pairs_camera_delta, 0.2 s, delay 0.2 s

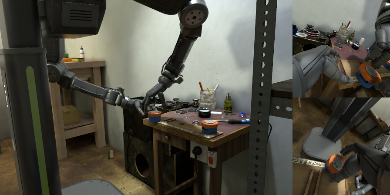R 37 54 993, 3 98 19, -97 8 -25, 75, tips 13 -4 104, 20 83 105, 5 83 105, -9 34 55, -18 33 50. L 16 68 1075, 62 53 -58, -74 16 -65, 48, tips 13 2 105, 12 -81 106, 5 -37 62, -8 -34 55, -18 -33 49. Base. Camera 858, -4 -98 -19

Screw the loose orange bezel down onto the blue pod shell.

R: position x=+0 y=+8 z=+2 rotation rx=+0.1 ry=+0.0 rz=-0.1 grip=+1 thumb thumb_x=+0 thumb_y=+0 thumb_z=+0 index index_x=+0 index_y=+0 index_z=+0 middle middle_x=+0 middle_y=+0 middle_z=+1 ring ring_x=+0 ring_y=+0 ring_z=+0 little little_x=+0 little_y=+0 little_z=+0 | L: position x=+0 y=+0 z=+0 grip=+1 thumb thumb_x=+0 thumb_y=+0 thumb_z=+0 index index_x=+0 index_y=+0 index_z=+0 middle middle_x=+0 middle_y=+0 middle_z=+0 ring ring_x=+0 ring_y=+0 ring_z=+0 little little_x=+0 little_y=+0 little_z=+0 | base forward=+0 left=+0 turn_left=+0.0
